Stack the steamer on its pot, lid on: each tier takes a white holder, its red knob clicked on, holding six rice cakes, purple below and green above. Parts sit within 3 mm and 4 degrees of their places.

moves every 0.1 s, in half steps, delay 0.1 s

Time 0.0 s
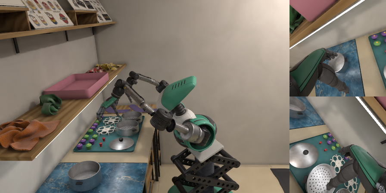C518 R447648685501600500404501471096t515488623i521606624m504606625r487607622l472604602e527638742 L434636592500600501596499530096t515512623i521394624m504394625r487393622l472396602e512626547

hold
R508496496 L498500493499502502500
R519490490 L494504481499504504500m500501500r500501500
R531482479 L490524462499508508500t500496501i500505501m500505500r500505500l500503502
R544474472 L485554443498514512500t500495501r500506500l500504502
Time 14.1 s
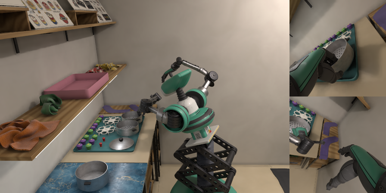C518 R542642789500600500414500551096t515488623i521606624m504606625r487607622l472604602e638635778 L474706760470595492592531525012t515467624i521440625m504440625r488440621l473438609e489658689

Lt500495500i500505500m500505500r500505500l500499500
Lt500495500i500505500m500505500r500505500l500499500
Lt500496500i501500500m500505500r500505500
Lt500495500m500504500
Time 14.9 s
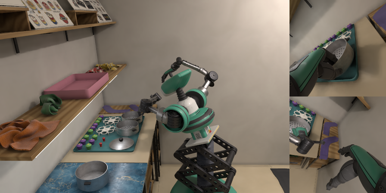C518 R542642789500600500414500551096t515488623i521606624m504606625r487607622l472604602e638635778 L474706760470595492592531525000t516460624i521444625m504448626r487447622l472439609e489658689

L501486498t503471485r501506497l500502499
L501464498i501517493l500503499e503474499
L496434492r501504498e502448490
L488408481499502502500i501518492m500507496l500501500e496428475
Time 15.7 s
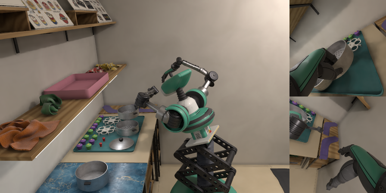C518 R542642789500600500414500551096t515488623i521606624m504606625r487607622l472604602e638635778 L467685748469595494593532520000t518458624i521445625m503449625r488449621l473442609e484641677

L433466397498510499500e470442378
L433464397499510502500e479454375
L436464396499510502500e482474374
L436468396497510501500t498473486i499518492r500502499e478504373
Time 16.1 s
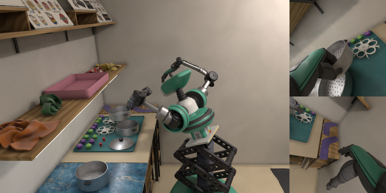C518 R542642789500600500414500551096t515488623i521606624m504606625r487607622l472604602e638635778 L454679729469595496594532514000t518458623i520445625m503449625r488449621l472442609e477629651

L438470395497510501500e485516371
L444480390497510501500e495526368
L451484384499512502500t498474487i503519492m501507496e508534367
L456490382499512502500e513558364
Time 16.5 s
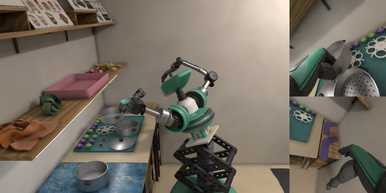C518 R542642789500600500414500551096t515488623i521606624m504606625r487607622l472604602e638635778 L441674706469595498595531506000t517458623i516445625m503449625r488450620l472442609e474632622

L458494381499512502500e521578373
L458496381497510501500t495472486i495516493e531588379
L458494381499510502500t494471485i494514493m501506496e549580388
L461496379499512502500e562578399
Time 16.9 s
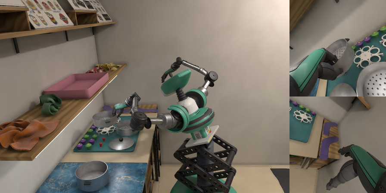C518 R542642789500600500414500551096t515488623i521606624m504606625r487607622l472604602e638635778 L430672677469595501595531496000t518459624i521446626m503449625r488449621l473441609e478647594

L465494379499512502500t497473486i500518491m501507496
L472496377499512502500
L479496377499512502500
L486496374499512502500t495473486i496517492
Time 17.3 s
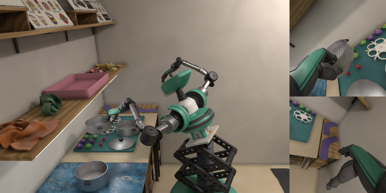C518 R542642789500600500414500551096t515488623i521606624m504606625r487607622l472604602e638635778 L424672651469595504594532487000t518459624i524446625m503449624r488448621l473441609e493663575

L491494373499510504500
L491494373499510504500
L491496373499512502500t498474487i503519492
L493496374499512502500
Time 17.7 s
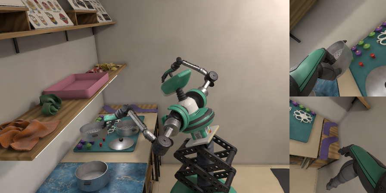C518 R542642789500600500414500551096t515488623i521606624m504606625r487607622l472604602e638635778 L421672624468595507592532479000t515458623i516445625m503449625r488449621l473442609e511676566

L495494375497512501500
L499494374497512501500
L505496374499512502500
L510496374499512502500
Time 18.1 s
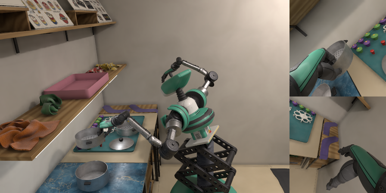C518 R542642789500600500414500551096t515488623i521606624m504606625r487607622l472604602e638635778 L421671596469595509590532471000t515458623i518445625m503449625r488449621l473442609e521682564

L514496373499512502500
L518496375499510502500
L522496376497510501500
L526496377497512501500
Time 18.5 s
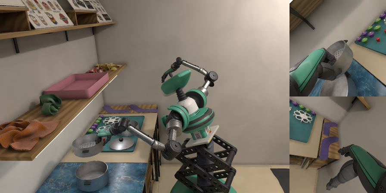C518 R542642789500600500414500551096t515488623i521606624m504606625r487607622l472604602e638635778 L424671569470595512587533463000t515458623i518445625m503449625r488449621l473442609e524684563

L526502382499510502500
L527510391499510502500
L523522415498508499500
L513538454
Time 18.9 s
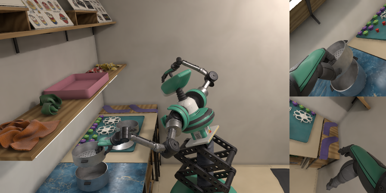C518 R542642788500600500414500551096t515488623i521606624m504606625r487607622l472604602e638635778 L430673545470594515584533456000t515458623i518445625m503449625r488449621l473441609e522680563

L504546482t497474487m502508496r500502499l499501500
L501542496499500502500
L500526500
L500512500
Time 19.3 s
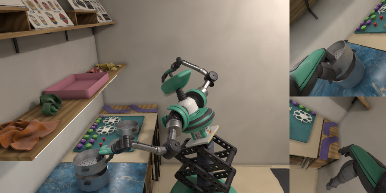C518 R542642789500600500414500551096t515488623i521606624m504606625r487607622l472604602e638635778 L431681541471595514583532455000t515458623i518445625m504449625r487448621l472442609e523682563

hold
L502496501
hold
L502500501501500503500
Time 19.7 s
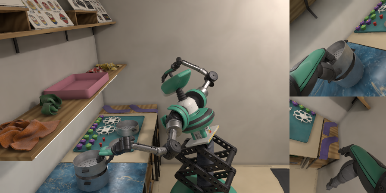C518 R542642789500600500414500551096t515488623i521606624m504606625r487607622l472604602e638635778 L431683541471595514583532455000t515458623i518445625m505449625r487448621l472442609e524682563

L502506501502500505500m500507496l499502500
L500510500504500506500
L500510500504500506500
L502508501504500506500t497475487r500502500l500503499
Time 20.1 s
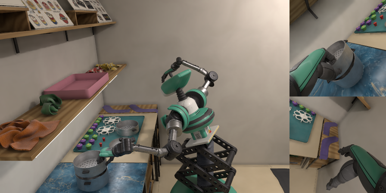C518 R542642789500600500414500551096t515488623i521606624m504606625r487607622l472604602e638635778 L431685541469594516583535456000t515458623i518445625m505449625r487448621l471442609e525684563

L502508501
L502508501
L502508501
L500506500
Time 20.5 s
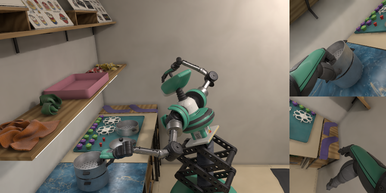C518 R542642789500600500414500551096t515488623i521606624m504606625r487607622l472604602e638635778 L431687541467593517582537456000t515458623i518445625m505449625r487449621l472443609e526686564

L500508500500500500500
L500506500
Lt497475488i501520491r501503499
hold
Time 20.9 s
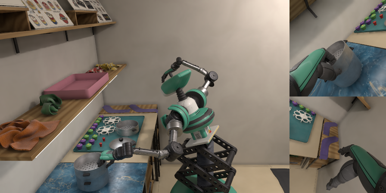C518 R542642789500600500414500551096t515488623i521606624m504606625r487607622l472604602e638635778 L431689542468593517582536456000t515458623i518445625m505449625r487449621l472443609e526686564

Li500519491l500502500
Li498516493
L502502501498502499500t496486494i498508497m500503498r500501500l499501500
Lt499500500i499500500m500499500r500499500l500500499
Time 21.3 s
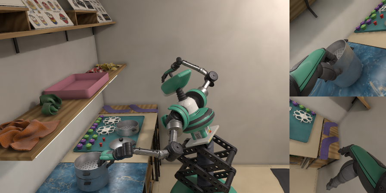C518 R542642789500600500414500551096t515488623i521606624m504606625r487607622l472604602e638635778 L431689541468593517582536456000t517459624i521445625m505449624r488450622l472443609e526686564

L502502501500500500500t500501500i501500500m500499500r500499500l500498500
Lt499502500i500499500m500498500r500498500l500498500
Lt499502500i500499500m500498500r500497500l500498500
Lt499503500i500498499m500497500r500497500l500497500
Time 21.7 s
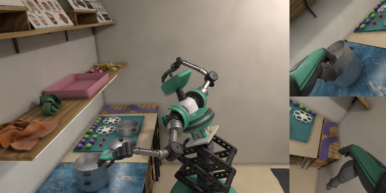C518 R542642789500600500414500551096t515488623i521606624m504606625r487607622l472604602e638635778 L431689542469593517582536456001t517461624i521442626m504447625r488448622l472441609e526686564

Lt499510500i500492499m500490500r500490500l500493500
Lt499512500i500487499m500488500r500486500l500492500
L500486500t499509501i500492500m500489501l500492500
L500466500
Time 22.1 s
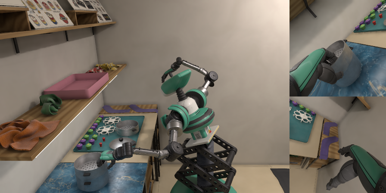C518 R542642789500600500414500551096t515488623i521606624m504606625r487607622l472604602e638635778 L431689542468593517582536456022t516471624i521433625m504437625r488436622l473434609e527686564

L503440503i500501500
L511418510
L516438514
L516492514
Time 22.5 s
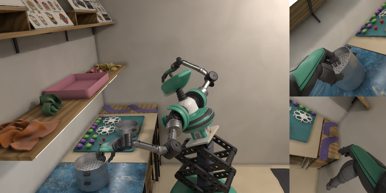C518 R542642789500600500414500551096t515488623i521606624m504606625r487607622l472604602e638635778 L433675543468593517582536456026t515474625i521432625m504433626r488432622l473430609e524682563

L512524509
hold
L500504500
hold
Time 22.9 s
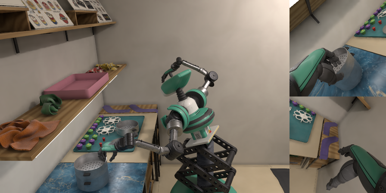C518 R542642788500600500414500551096t515488623i521606624m504606625r487607622l472604602e638635778 L435678544468593517582536456026t515474625i521432625m504433626r488432622l473430609e527683563

hold
Lt500501500i500498501
Lt500509501i500489503m500494501r500505497l500501500
Lt500523501i501479502m500481502r501519485l503513495
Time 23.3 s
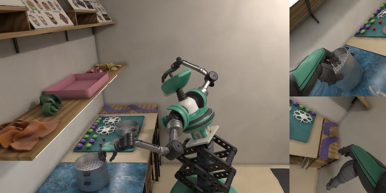C518 R542642789500600500414500551096t515488623i521606624m504606625r487607622l472604602e638635778 L435678545468593517582536456027t515474625i521431626m504433626r488432622l473430609e527683563

Lt500530500i502469499m501470501r502529464l507528479
Lt500529497i502473496m502473499r502521455l506529461
Lt500518497m502479498r501507462l504515459
Lm501489498r500499481l501503475
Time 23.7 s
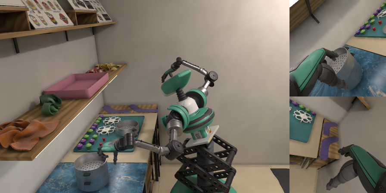C518 R542642789500600500414500551096t515488623i521606624m504606625r487607622l472604602e638635778 L435678545468593517582536456092t515507625i523398625m506402627r490462578l479461579e527683563

Lr500498495l500499489
Lr500500498l500499497
R503492499e498500506 L503492499l500500497e507490498
R505474498e497492514 L504476499502500501500e525458490
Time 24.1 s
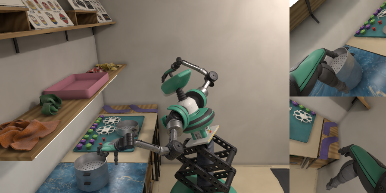C518 R542642789500600500414500551096t515488623i521606624m504606625r487607622l472604602e638635778 L435678545468593517582536456096t515512623i523398626m506394625r490460567l479461561e527683563

R507458498501500503500e498474516 L505460498l500500499e538430484
R505452498e502458511 L503454497e538416482
R500462500500500500500e503454510 L500462500e533420484
R492482504499500497500e497468508 L497480503e526440488
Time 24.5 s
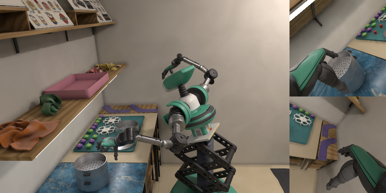C518 R543632788499600501414498551096t515488623i521606624m504606625r487607622l472604602e638630780 L435669544468593517582537456096t515512623i523398626m506394625r490460566l478461560e533671560

R492500505e495490509 L495496502498500499500e515466495
Re496504505 Le505490498
hold
L502498501
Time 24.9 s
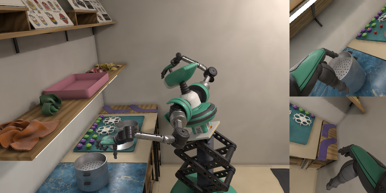C518 R542632789500600500414500551096t515488623i521606624m504606625r487607622l472604602e637626782 L435668545469593517582536456096t515512623i523398626m506394625r490460566l478461560e537662558

hold
B500500498
B501498491
B503496479
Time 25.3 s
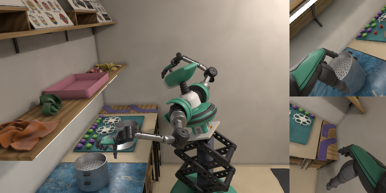C518 R543632789500600500414500551096t515488623i521606624m504606625r487607622l472604602e637626781 L434668545468593517582536455096t515512623i523398626m506394625r490460566l478461560e537662559

B506494466
B508491453
B509489443
B509488435
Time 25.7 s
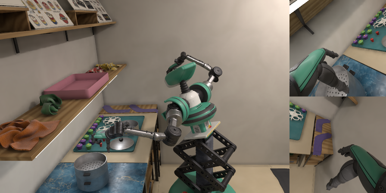C518 R556632798500600500421500561096t515488623i521606624m504606625r487607622l472604602e648626780 L421668568471593521576536446096t515512623i523398626m506394625r490460566l478461560e526662568

B510487429
R501498498 B511485425
B512485424
B511486425
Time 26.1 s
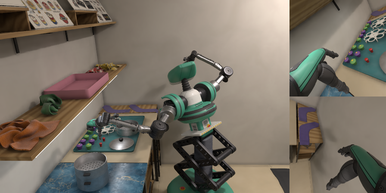C518 R585632809500600500435500576096t515488623i521606624m504606625r487607622l472604602e669626773 L403668614476593526563536431096t515512623i523398626m506394625r490460566l478461560e507662590

B510487429
B510488437
B509490446
B507492456
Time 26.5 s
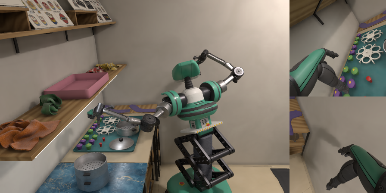C518 R610632815500600500450500587096t515488623i521606624m504606625r487607622l472604602e689626762 L397668655481593530550536421096t515512623i523398626m506394625r490460566l478461560e492662617

B504494468
B502497482
L499500496
hold
